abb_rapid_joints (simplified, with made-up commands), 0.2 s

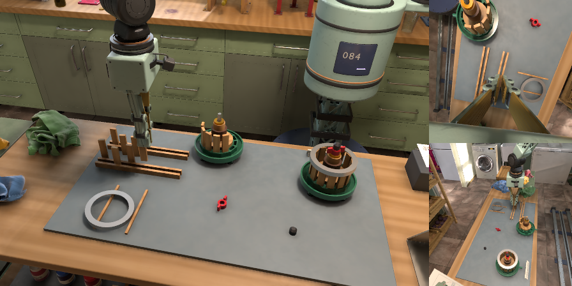R joints 42 55 89 0 35 45, 683 -583 128, 1 -1 -100, 100 6 1, 6. Torso joints 149. Camera 1368 -293 687, -77 -12 -62, -17 99 1
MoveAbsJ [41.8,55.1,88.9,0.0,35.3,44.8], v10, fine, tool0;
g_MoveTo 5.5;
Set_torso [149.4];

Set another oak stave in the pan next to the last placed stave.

MoveAbsJ [41.0,51.4,92.4,0.0,36.2,36.9], v300, fine, tool0;
g_MoveTo 0.0;
